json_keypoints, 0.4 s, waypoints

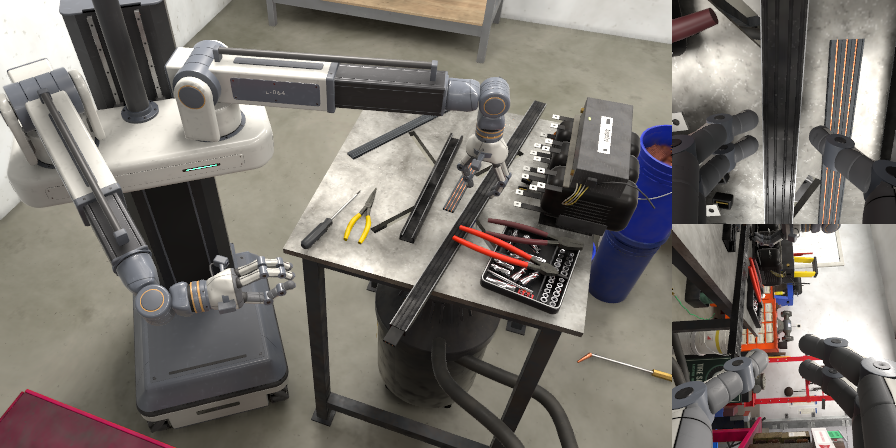R 532 246 122, 2 100 1, 0 -1 100, 24, tips 0 -21 146, 12 20 146, -12 19 147. L 323 756 46, 5 4 -100, -73 -68 -6, 40, tips 0 29 145, 12 -28 146, -12 -28 146. Camera 1232 178 1010, -67 16 -73, 25 97 -2
{"right": {"points": [529.9, 126.2, 120.9, 532.0, 246.4, 100.1, 532.2, 246.0, 143.9], "thumb": [0.0, -21.3, 145.5], "index": [11.5, 19.8, 146.5], "middle": [-11.5, 19.4, 146.5]}, "left": {"points": [317.3, 751.1, 165.5, 301.1, 735.3, 43.9, 345.3, 776.1, 47.6], "thumb": [0.0, 29.0, 145.1], "index": [11.5, -28.2, 146.0], "middle": [-11.5, -28.4, 146.3]}}

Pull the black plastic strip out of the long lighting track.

{"right": {"points": [529.7, 126.5, 120.9, 531.8, 246.7, 100.0, 532.0, 246.3, 144.0], "thumb": [0.0, -21.4, 145.5], "index": [11.5, 19.3, 146.5], "middle": [-11.5, 19.5, 146.5]}, "left": {"points": [322.6, 754.8, 139.3, 305.6, 737.5, 18.4, 346.1, 777.5, 20.3], "thumb": [0.0, 26.1, 145.9], "index": [11.5, -25.5, 146.8], "middle": [-11.5, -24.5, 147.1]}}
